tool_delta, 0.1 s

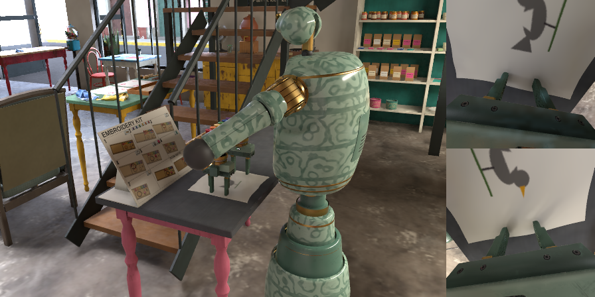R 63 666 1534, 1 100 0, -90 1 44, 51. L -27 666 1343, 0 100 0, 90 0 -43, 51. Base. Camera 1520, -1 35 94, 100 2 0

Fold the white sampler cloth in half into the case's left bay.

R500500503 L500501502 B500500500
